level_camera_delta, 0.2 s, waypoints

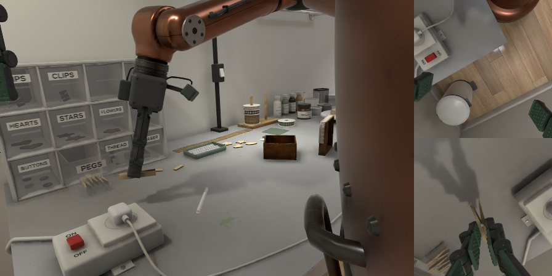R -157 190 517, -27 96 -6, 21 0 -98, 11. L -204 22 184, 0 100 0, -13 0 -99, 138. Camera 275, -2 26 96, 100 7 0

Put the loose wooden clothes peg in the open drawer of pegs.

R478471513500526500490 L500500500
